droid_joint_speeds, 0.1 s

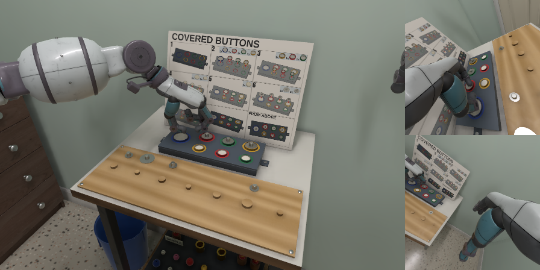R joints 32 119 22 111 -76 62 -146, 663 -413 325, 0 0 -100, 100 0 0, 119, tips 21 -14 152, 30 130 154, 6 130 155. L joints 126 29 -88 73 109 -55 -32, 903 0 50, 3 -7 -100, -34 94 -7, 10, tips 24 -36 133, 26 -79 135, 9 -55 86. Torso joints 276. Camera 283 -259 486, 78 28 -55, 33 -94 -1

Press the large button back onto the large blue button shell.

[0.01, -0.02, -0.02, 0.02, -0.02, 0.00, 0.01, 0.00, 0.000, 0.000, 0.000, 0.000, 0.000, 0.000, 0.000, 0.000, 0.000, 0.05, 0.51, -0.10, 0.72, -0.30, 0.16, 0.61, 0.92, 0.000, 0.000, 0.000, 0.000, 0.000, 0.000, 0.000, 0.000, 0.000, 0.011]
